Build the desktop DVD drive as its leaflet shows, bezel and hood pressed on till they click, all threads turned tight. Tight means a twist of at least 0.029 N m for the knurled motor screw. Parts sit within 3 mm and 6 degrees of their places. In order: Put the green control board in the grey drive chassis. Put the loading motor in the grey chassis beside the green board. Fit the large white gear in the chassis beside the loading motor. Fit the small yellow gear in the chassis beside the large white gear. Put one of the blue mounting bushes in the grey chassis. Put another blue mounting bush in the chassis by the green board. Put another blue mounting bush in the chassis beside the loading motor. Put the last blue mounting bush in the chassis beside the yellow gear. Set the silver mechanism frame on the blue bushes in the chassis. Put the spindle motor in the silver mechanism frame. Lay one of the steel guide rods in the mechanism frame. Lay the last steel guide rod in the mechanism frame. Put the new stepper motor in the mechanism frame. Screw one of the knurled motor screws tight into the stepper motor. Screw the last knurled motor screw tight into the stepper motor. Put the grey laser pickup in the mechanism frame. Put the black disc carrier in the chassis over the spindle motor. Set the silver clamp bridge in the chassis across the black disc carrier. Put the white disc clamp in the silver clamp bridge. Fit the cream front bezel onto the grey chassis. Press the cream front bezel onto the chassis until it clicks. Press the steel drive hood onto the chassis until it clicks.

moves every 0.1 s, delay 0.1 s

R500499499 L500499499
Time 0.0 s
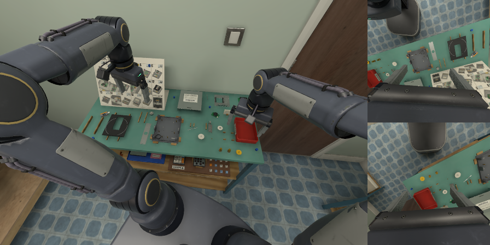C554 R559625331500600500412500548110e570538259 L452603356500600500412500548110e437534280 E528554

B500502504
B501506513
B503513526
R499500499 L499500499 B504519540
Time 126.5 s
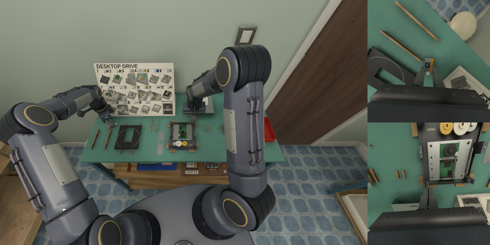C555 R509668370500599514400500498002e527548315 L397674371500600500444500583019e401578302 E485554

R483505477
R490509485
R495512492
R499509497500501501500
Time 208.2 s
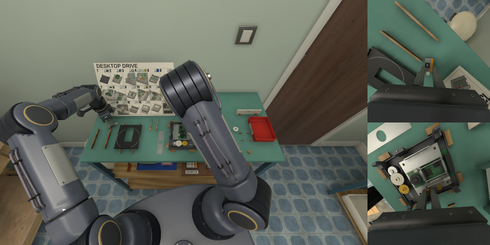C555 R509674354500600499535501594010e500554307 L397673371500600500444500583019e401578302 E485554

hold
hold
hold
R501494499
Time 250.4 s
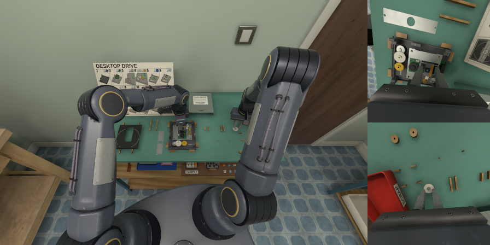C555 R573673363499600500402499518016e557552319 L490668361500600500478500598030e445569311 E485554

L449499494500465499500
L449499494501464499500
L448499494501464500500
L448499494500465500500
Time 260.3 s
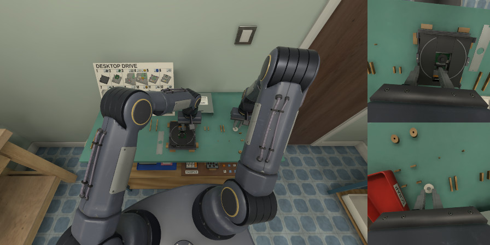C555 R573673363499600500402499518016e556552319 L503668356500600500400500502048e464565305 E485554

L456497484
L449499482
L448499482
L451499482
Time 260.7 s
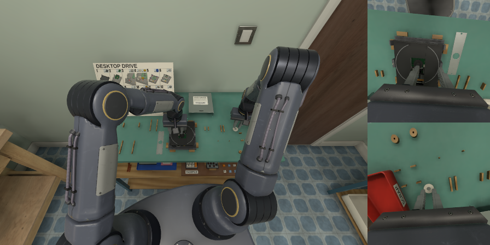C555 R573673363499600500402499518016e557552319 L487668351500600501400500502048e455558302 E485554

L455500483
L464505487
L474511491
L486515494
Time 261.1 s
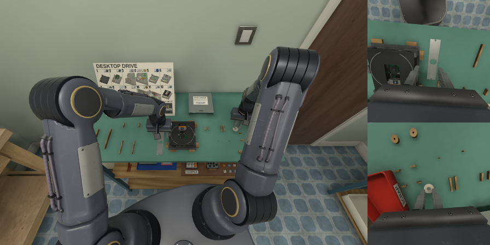C555 R573673363499600500402499518016e557552319 L470669345500600501400500502048e444553298 E485554

L495515497
L499510499
L500504500
L500500499
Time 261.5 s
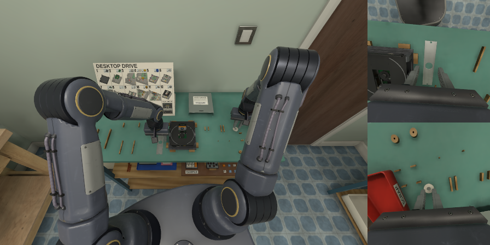C555 R573673363499600500402499518016e557552319 L468675344500600500400500501048e443555300 E485554

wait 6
L499500499500500500489
hold
hold
hold
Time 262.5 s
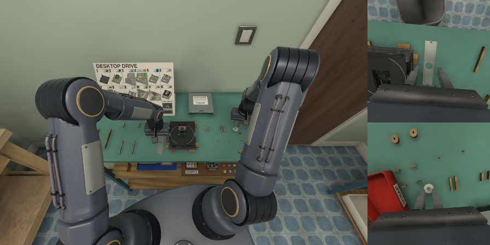C555 R573673363499600500402499518016e557552319 L468675344500600500400500502037e443556301 E485554

L499500499
L499503499500499500500
L499505499
L499505499
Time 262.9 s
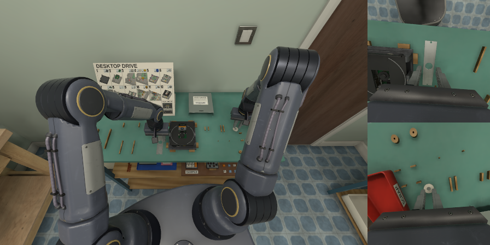C555 R573673363499600500402499518016e557552319 L468676344500600500400500501037e443556301 E485554

L499504499
L499505499
L499505499
L499505499
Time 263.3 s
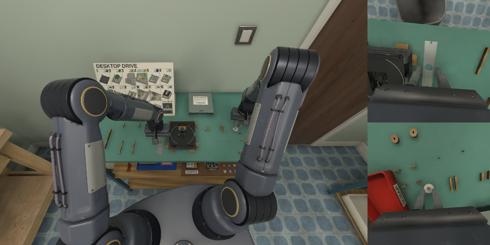C555 R573673363499600500402499518016e557552319 L467678344500600500400500501037e444558302 E485554

L500504498
L500503498
L500502499
L499502499
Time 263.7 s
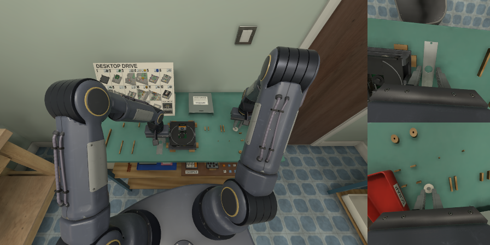C555 R573673363499600500402499518016e557552319 L468680344500600500400500501037e444558303 E485554

hold
hold
L500500499
hold
hold
L500500499500500500463
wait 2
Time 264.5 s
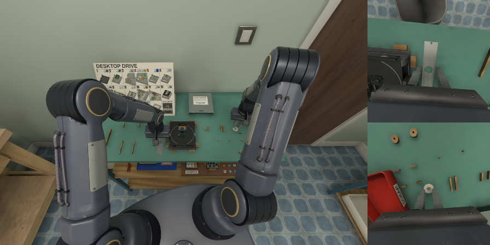C555 R573673363499600500402499518016e557552319 L467680344500600500400500501037e444559303 E485554

hold
hold
hold
L499496499
